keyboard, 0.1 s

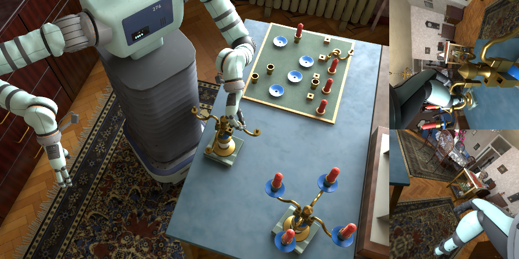R -444 1017 455, 0 100 0, 16 0 -99, 81, tips 12 -8 104, 17 86 105, 4 87 105. L 86 1038 604, 46 82 -33, 40 14 90, 0, tips 13 -32 104, 18 -48 106, 4 -41 104. Base. Camera 1258, -5 87 50, 100 6 0

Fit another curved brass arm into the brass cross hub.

L> a2 f2 w1 k2 j1
